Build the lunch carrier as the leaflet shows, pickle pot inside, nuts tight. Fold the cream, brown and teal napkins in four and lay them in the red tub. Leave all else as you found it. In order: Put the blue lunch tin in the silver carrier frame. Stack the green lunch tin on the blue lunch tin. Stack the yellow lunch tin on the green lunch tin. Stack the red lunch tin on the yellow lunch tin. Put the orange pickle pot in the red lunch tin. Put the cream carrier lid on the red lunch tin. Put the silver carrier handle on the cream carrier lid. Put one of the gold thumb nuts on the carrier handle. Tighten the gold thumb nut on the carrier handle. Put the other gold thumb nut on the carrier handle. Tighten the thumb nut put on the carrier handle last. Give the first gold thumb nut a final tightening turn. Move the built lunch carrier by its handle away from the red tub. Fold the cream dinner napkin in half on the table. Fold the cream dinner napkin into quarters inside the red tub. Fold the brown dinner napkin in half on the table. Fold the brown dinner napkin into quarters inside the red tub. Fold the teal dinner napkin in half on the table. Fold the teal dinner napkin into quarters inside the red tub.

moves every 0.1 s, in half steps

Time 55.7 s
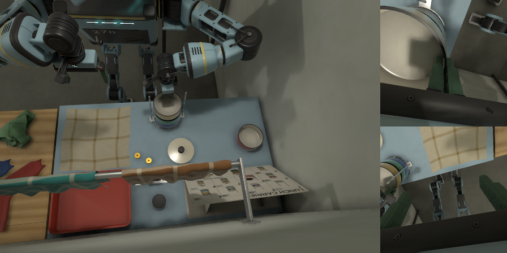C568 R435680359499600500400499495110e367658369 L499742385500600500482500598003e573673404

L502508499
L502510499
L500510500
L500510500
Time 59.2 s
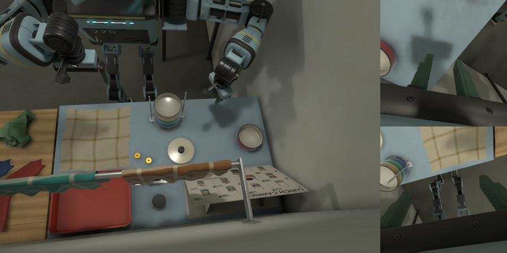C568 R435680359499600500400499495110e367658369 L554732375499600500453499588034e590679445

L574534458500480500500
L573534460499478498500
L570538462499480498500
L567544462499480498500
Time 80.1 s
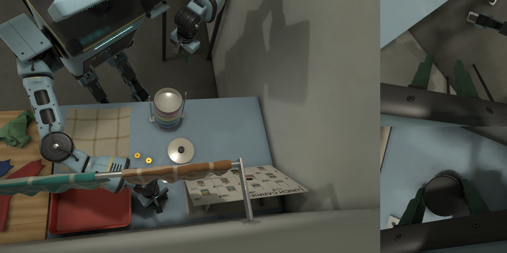C568 R496774269523594474425500434056e414699307 L516715414501600500422500563034e559659479

R498464503e495474491
R497454508
R492446517
R488446528
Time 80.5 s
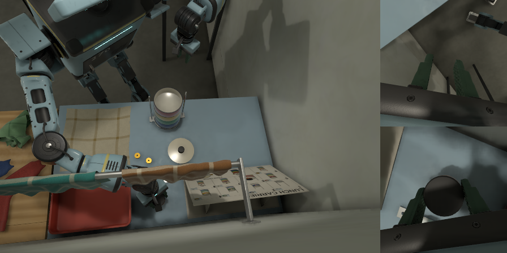C568 R496765271523594474425500434055e411694305 L516715414501600500422500563034e559659479

R484446539
R483454553
R480464566502500501500
R477470574
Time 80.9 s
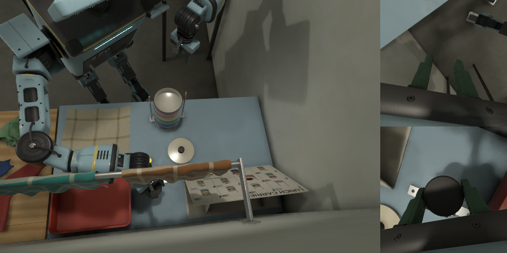C568 R492754282523594474425500434055e404688302 L516715414500600500422500563034e559659479

R479472578502498501500
R485472580502496501500
R493466579500492500500
R500458577500488500500
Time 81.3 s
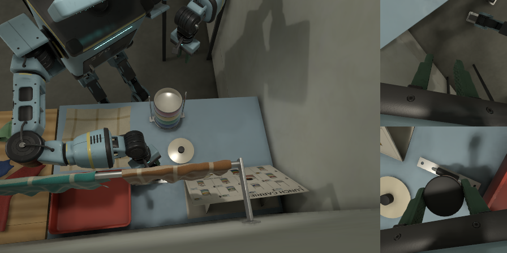C568 R488748300524594474427500432055e400685302 L516715414500600500422500563034e559659479

R506450576502486501500
R509448576502484501500
R513446574500482500500
R515446574500480500500
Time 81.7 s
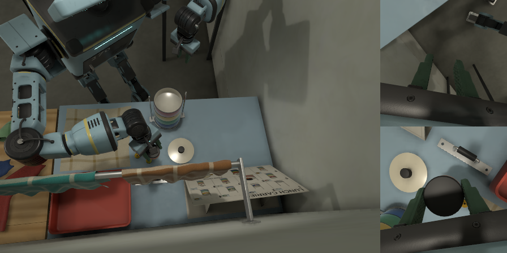C568 R490736316527594478435500424055e403680302 L516715414501600500422500563034e559659479

R517444575500478500500e534466509
R520446575499476502500e535462510
R524446576500474500500
R525448574502472501500
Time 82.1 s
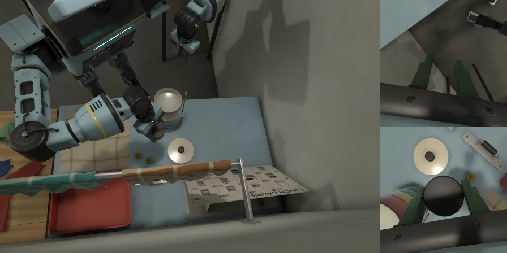C568 R494724333530594482450500413055e411672304 L516715414501600500422500563034e559658479

R524450576502472501500
R524452576500472500500
R523462580500472500500
R518476583500474500500
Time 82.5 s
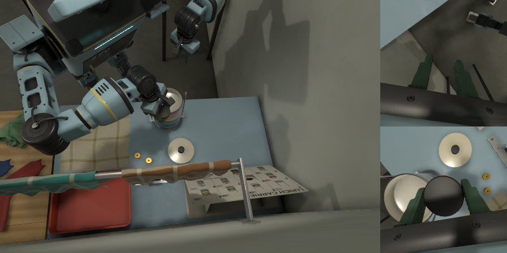C568 R499714349533594489470500405055e420667309 L516715414501600500422500563034e559658479

R515490584501476498500
R512502578501480498500
R509518563500484500500
R507530546500488500500
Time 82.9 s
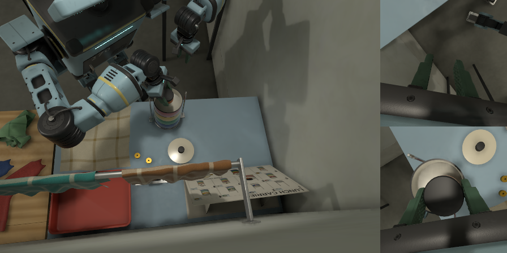C568 R502715366534594494485500401055e430667314 L516715414501600500422500563034e559658479

R504540527
R501548511500498500500e507518501
R500550503
R500546500
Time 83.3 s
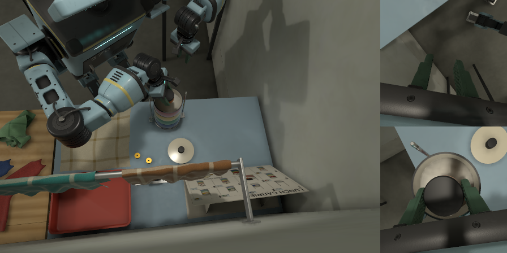C568 R503724370534594495488500401055e433671315 L516715414501600500422500563034e559658479

R498536499
R500524500
R500514500
hold
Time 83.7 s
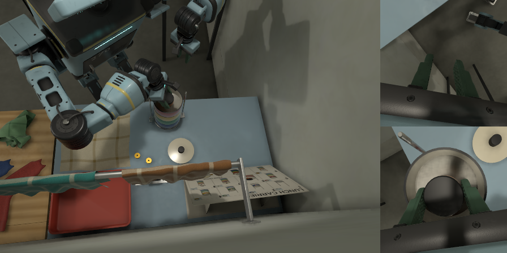C568 R502730370534594496488500401055e433674314 L516715414501600500422500563034e559658479

hold
hold
R501502498
R501508498
R501514498
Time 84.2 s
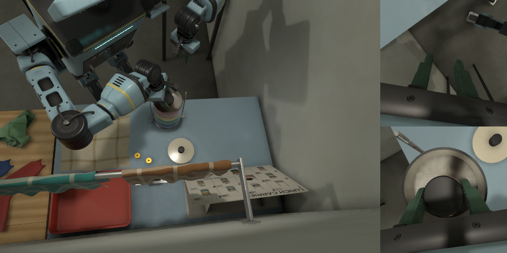C568 R503732370534594496488500401055e433675314 L516715414501600500422500563034e559658479

R500514500
R502514501
R502516501
R501514498
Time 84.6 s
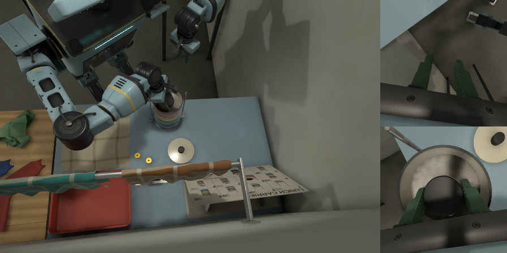C568 R503735370534594496488500401055e433677314 L516715414501600500422500563034e559659479

R501510498501498498500
R500506500
R500502500500500500500
hold
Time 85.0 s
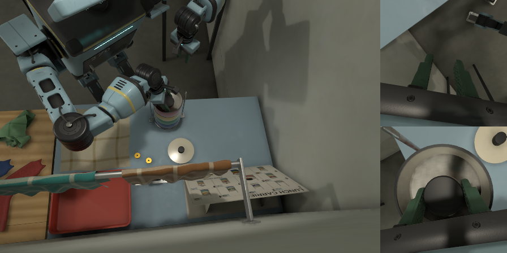C568 R503736370535594496488500401055e433678314 L516715414501600500422500563034e559659479

hold
R500500500500500500513
hold
hold
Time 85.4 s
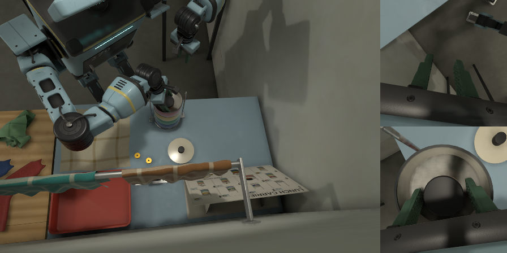C568 R503736370535594496488500401068e433678314 L516715414501600500422500563034e559658479

hold
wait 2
R500490500
R500480500
R500468500
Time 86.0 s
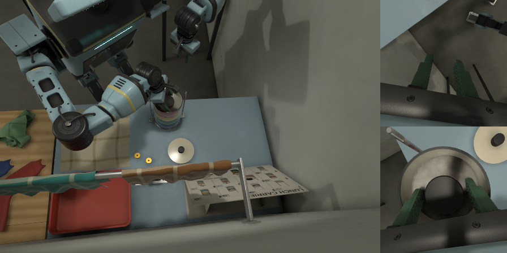C568 R503733370535594496488500401068e433677314 L516715414501600500422500563034e559658479

R498458499
R501448496
R503444492500500503500
R509450479502502504500
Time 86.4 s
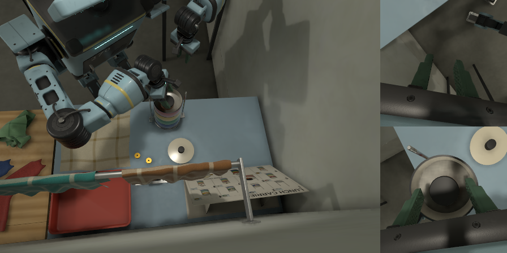C568 R504722368534594496488500401068e432671314 L516715414501600500422500563034e559658479

R513462464502504507496
R520480447503506512500
R524494432503506515495
R527506424505508517500
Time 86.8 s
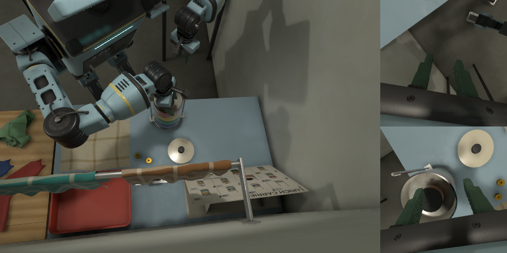C568 R508718355524597497483501401063e431669314 L516715414501600500422500563034e559659479

R527514422505510519497
R524522425503508518500
R524530432502508517497
R522544441503508515500
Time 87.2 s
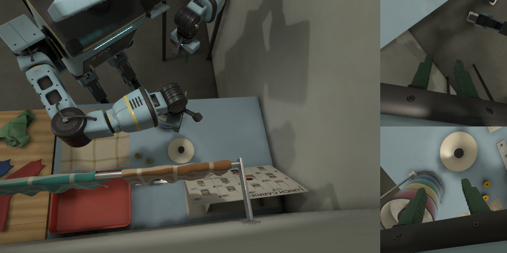C568 R514724340510599499477502403057e434672316 L516715414501600500422500563034e559658479

R520556449503508512497
R516568457501506511500
R516574464500504510500
R512576472499504507500
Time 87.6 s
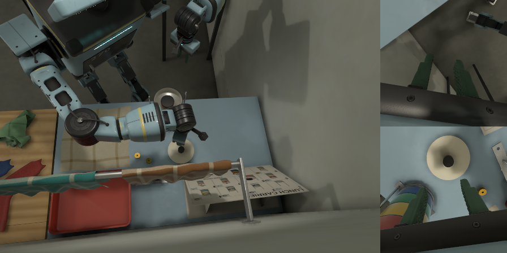C568 R517739331501600500473501404054e439680319 L516715414501600500422500563034e559658479

R511576480499504504500
R506574487
R503572492500500500500
R502568494
